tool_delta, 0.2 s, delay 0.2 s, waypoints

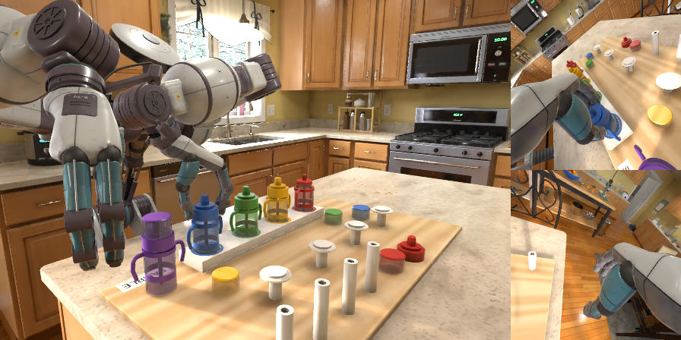R -175 152 373, 1 100 0, 33 0 -94, 80, tips 21 8 154, 34 109 155, 9 108 155. L -112 239 720, 0 100 0, -79 0 -61, 49, tips 21 -22 153, 34 -92 154, 9 -92 154. Base. Camera 373, 0 21 98, 100 0 0

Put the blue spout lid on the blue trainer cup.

R500500500500500501501t500500500m500500500 L499500506500500559485t503464491i498519496m499517495 B499500500
